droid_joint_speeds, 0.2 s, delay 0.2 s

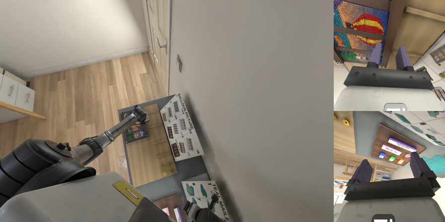R joints -48 -5 0 141 0 -105 1, 75 -209 1077, -20 7 -98, -7 -100 -6, 94. L joints -8 21 -11 87 19 -75 61, 326 326 893, 0 1 -100, 78 -63 0, 38. Torso joints 673. Base. Camera 207 31 1796, 30 20 -93, 56 -83 0

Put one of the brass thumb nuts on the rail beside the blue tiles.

[-0.01, 0.00, 0.00, 0.00, 0.00, 0.00, 0.00, 0.00, -0.33, -0.38, -0.19, 0.31, -0.53, -0.04, 0.47, 0.60, 0.000, 0.000, 0.000, 0.00]
